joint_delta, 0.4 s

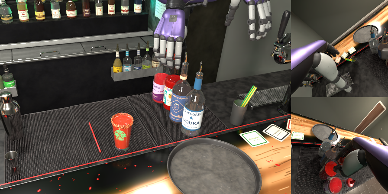R joints -48 138 39 134 62 -72 131, 637 -356 279, 5 6 -100, 81 -59 0, 23, tips 27 53 218, 37 105 220, 7 100 220, -22 96 213, -48 100 191. L joints 100 15 -83 110 -116 98 -88, 664 -41 427, 0 0 -100, -100 0 0, 168, tips 26 18 216, 37 -182 218, 7 -183 219, -22 -184 213, -49 -181 180. Torso joints 787. Camera 1722 -982 865, -77 34 -54, 37 93 5

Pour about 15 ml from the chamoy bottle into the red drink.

R537457480499505517434486t503530491i499481494m501491496r500500500l500500500 L500500500501500500501500
